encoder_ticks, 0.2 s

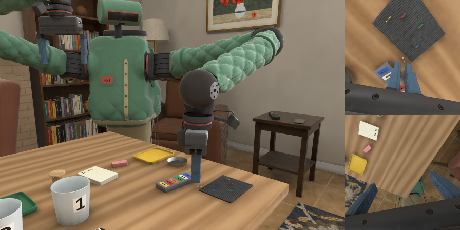R joints 110 34 -85 112 -69 98 -100, 640 -36 304, 0 0 -100, 0 -100 0, 110. L joints 107 49 -118 92 101 -74 -59, 849 351 29, 0 -1 -100, 99 -13 0, 9. Torso joints 504. Camera 1423 307 297, -98 -2 -20, -2 100 0
3298,2438,1077,3324,1262,3164,911,110,3269,2602,703,3094,3201,1205,1380,9,504

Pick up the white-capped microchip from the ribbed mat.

3298,2439,1077,3324,1262,3164,911,110,3266,2600,704,3092,3201,1208,1382,10,504
